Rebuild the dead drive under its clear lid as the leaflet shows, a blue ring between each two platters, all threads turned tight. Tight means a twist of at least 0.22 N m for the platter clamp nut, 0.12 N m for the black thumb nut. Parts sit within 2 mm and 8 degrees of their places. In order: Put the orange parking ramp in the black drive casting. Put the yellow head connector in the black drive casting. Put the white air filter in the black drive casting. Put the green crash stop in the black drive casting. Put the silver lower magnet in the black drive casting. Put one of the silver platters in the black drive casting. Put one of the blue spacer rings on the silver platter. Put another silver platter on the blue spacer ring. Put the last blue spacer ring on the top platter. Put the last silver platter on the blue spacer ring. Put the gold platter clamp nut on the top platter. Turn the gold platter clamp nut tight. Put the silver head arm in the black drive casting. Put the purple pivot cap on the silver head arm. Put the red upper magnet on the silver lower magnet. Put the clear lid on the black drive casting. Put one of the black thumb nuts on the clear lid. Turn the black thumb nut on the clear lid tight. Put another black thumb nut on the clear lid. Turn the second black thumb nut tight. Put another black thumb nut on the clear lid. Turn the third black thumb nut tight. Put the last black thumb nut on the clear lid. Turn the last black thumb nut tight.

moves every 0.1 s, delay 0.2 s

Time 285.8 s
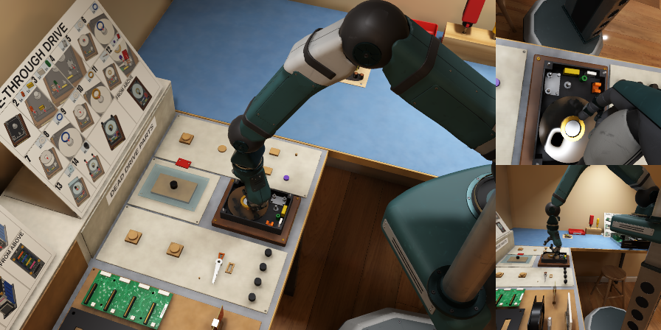C552 R495771444478580556530560426053t515501624i516595625m506543574e541639417

R501501501501561501500i499495501
R501501501500561501500i499494501
R501501501500560501500i498494500
R501501501500560500500
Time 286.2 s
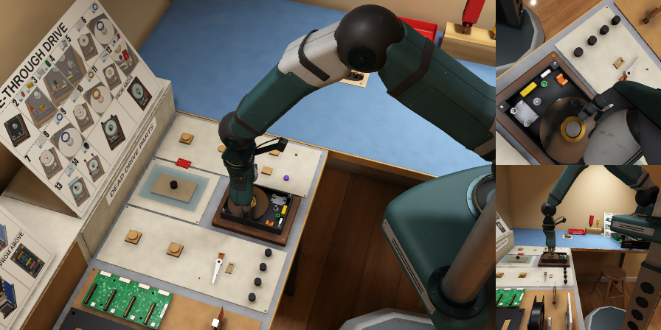C552 R498771443527580554464560429053t515501624i516595625m506543574e540642418

R501501501500560500500i498493500
R502501500500561500500
R502500499500561501500i499493501
R503500499500561500500
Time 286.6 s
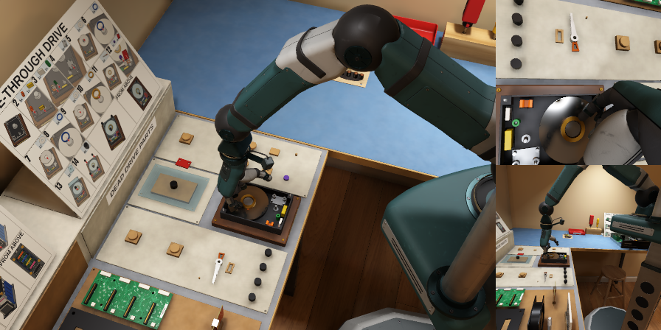C552 R499771441558580516423560479052t515501624i515594625m506543574e541643421

R502500499500561500500i499493501
R502501498500560500500
R502501498500560500500i500492501
R502501498499560499500
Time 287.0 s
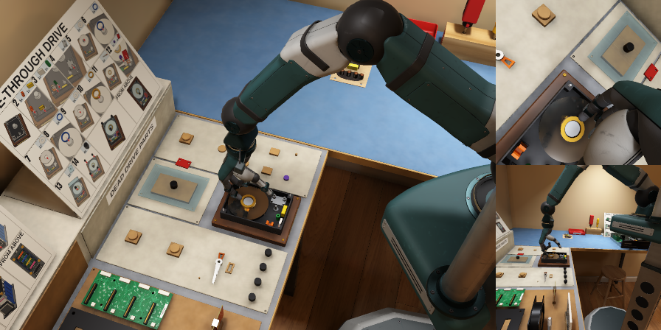C552 R498771439550580467433560545052t515501624i514593625m506543574e543641423

R501501498499561499500
R501500497499560499500
R501500497500560499500
R500501497500560499500
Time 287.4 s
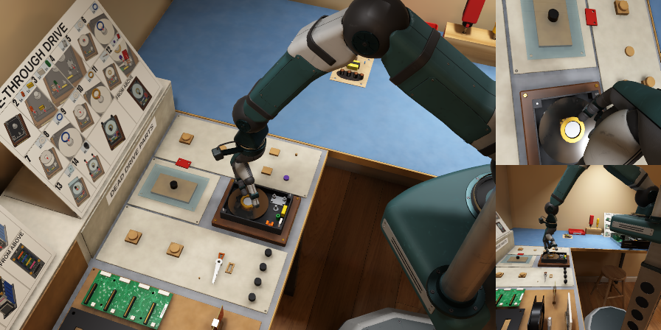C552 R496771438508580441489560579052t515501624i515593625m506543574e545639424

R499502498500560499500i500492501
R499501498500560499500
R499501498500560500500i500491501
R498501499500560500500
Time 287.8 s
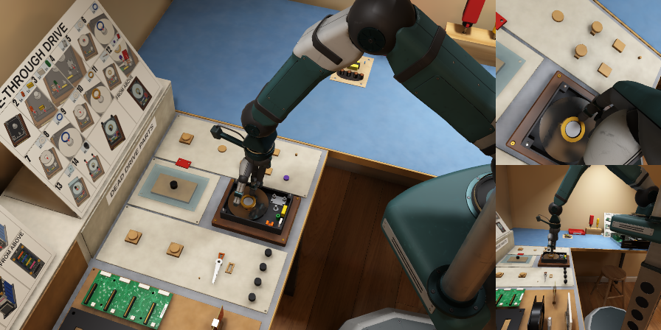C552 R494771439461580454552560561052t515501624i515593625m506543574e545637422

R498501500500560500500
R498501500500557500500
R501501499500537500500i500491500
R504501499500512500500i499491500
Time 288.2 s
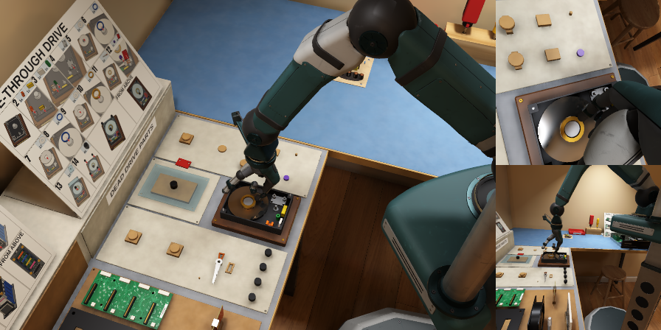C552 R493771441440580498580560502052t515501624i515593626m506543574e544636419

R504500500500480501500
R502500502500456501500i500497500
R501500503500443500500i500501500
R499500502500441500500i501506500
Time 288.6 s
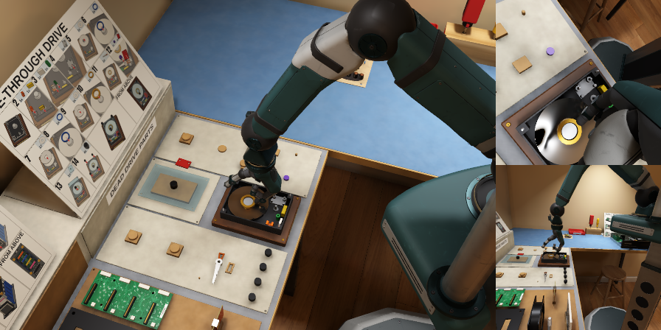C552 R495771441440580499580560501048t515501624i514584626m506543574e545636419

R499500502500440500500i501507500
R499500501500440500500i501506500
R498500501500441500500
R498500501500441500500
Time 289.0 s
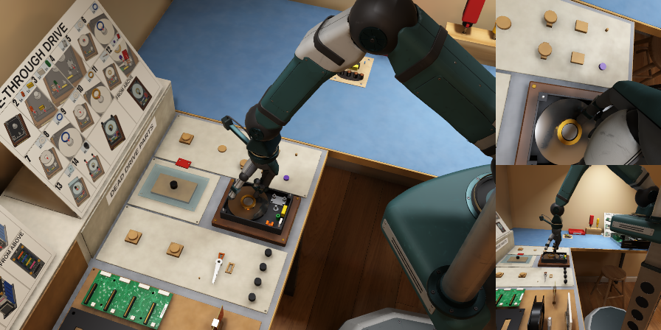C552 R495771440460580455553560560051t515501624i515590626m506543574e545637423

R498500501500440501500
R498500500500440501500
R498500499500440500500
R497500499500440500500
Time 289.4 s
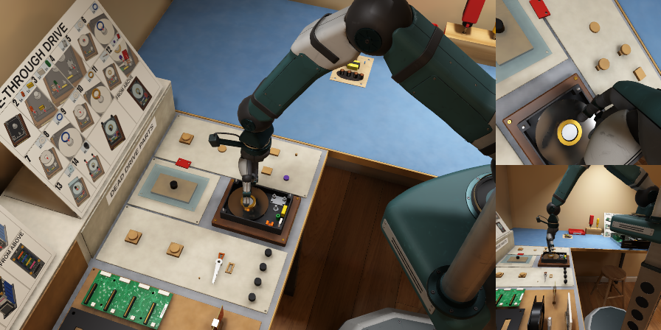C552 R496771440507580440490560579051t515501624i516592626m506543574e544640425

R498500498500441500500
R499500498500441500500
R500500498500440500500
R499500498500440500500i500501500
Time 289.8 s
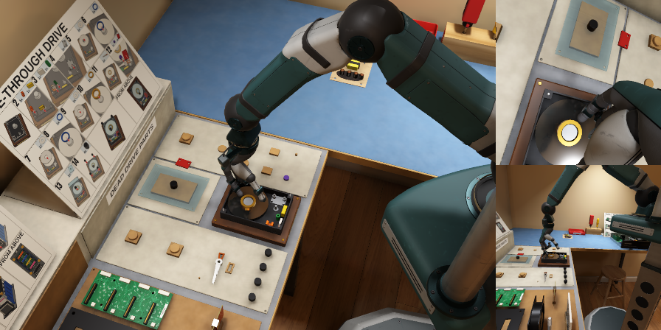C552 R497771440549580466434560546051t515501624i515592626m506543574e542643423

R500500497500441500500i499501499
R501500497500441500500
R501500498500440500500
R502500499500440500500
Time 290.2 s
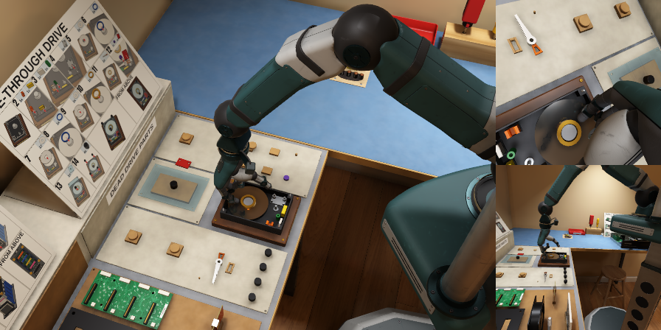C552 R497771441558580515422560481052t515501624i515592625m506543574e540643420

R502500498500441500500
R503499498500441500500i501500501
R502499499500440500500
R503500500500440499500
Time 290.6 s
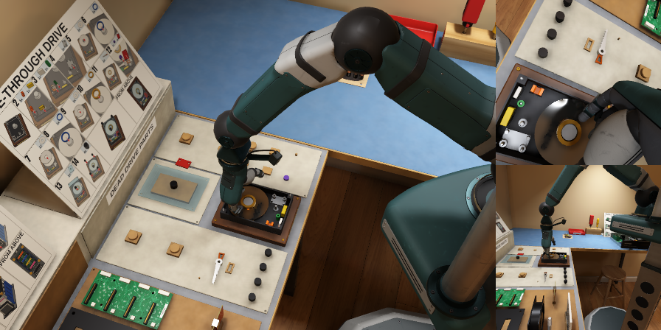C552 R496771442528580553463560429052t515501624i515592625m506543574e540641417

R502500501500441499500
R503500501500441500500
R503500501500441500500
R502500501500444500500
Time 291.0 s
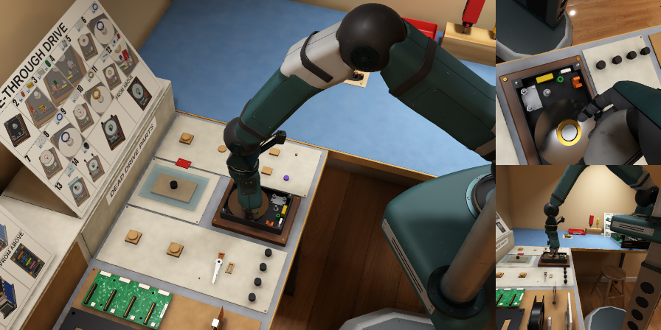C552 R495771442479580556528560425052t515501624i515592626m506543574e542638416

R500500501500464500500
R500500501500485500500
R500500500
hold
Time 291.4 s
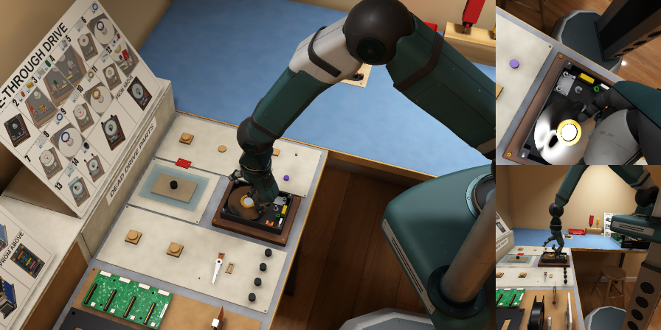C552 R495771441449580533567560457052t515501624i515592626m506543574e543636417

R500500500i500500499
R496500503i499500499
R493500505500504500500
R495500504500524500500
